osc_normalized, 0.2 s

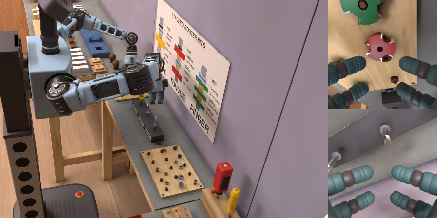R 498 -52 123, 17 -5 -99, 42 91 3, 19, tips 19 -17 109, 19 18 109, -19 17 109, -19 -17 109. L 472 315 42, -5 -38 -92, 97 -24 4, 35, tips 19 26 110, 19 -25 110, -19 -25 109, -19 25 109. Base. Camera 6 -1347 1044, 31 76 -57, 94 -32 9

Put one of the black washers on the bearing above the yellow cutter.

[0.071, -0.303, -0.050, -0.004, 0.004, 0.340, 0.68, 0.000, 0.000, 0.000, 0.000, 0.000, 0.000, 0.000, 0.000, 0.000, 0.000, 0.000, 0.000, 0.000, 0.000, 0.000, 0.000, 0.000, 0.000, 0.38, 0.000, 0.000, 0.000, 0.000, 0.000, 0.000, 0.000, 0.000, 0.000, 0.000, 0.000, 0.000, 0.000, 0.000, 0.000]
